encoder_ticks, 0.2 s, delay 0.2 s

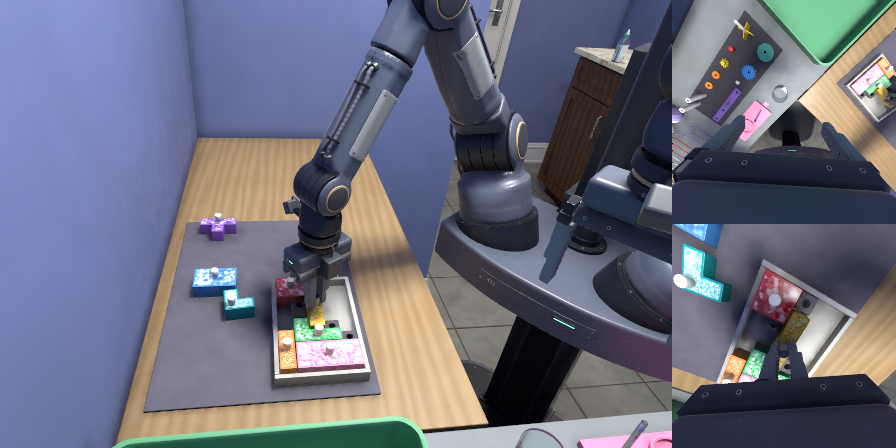R joints -10 39 -28 108 -6 32 88, 436 -279 62, 0 0 -100, -100 9 0, 13. L joints -25 19 0 89 -18 81 29, 430 117 334, 0 0 -100, 0 -100 0, 110. Torso joints 538. Base. Camera 871 143 627, -62 -55 -56, -70 71 7
1935,2487,1735,3278,1985,2417,3051,13,1763,2262,2047,3062,1840,2972,2381,110,538,0,0,2048

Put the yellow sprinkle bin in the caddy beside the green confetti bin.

1943,2500,1738,3279,1989,2402,3048,0,1763,2262,2047,3062,1840,2972,2381,110,538,0,0,2048
